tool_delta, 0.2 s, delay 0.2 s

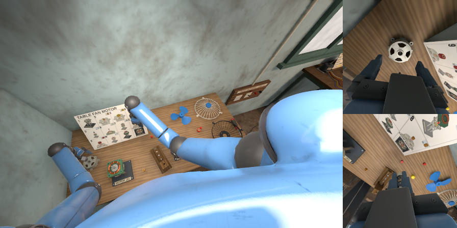R -195 719 380, 0 100 0, 17 0 99, 14. L -577 856 184, 0 100 0, 42 0 91, 94. Base. Camera 1757, 0 84 54, 100 0 0

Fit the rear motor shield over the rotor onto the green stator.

R500500500500500500486 L500501522500500500500 B500500500
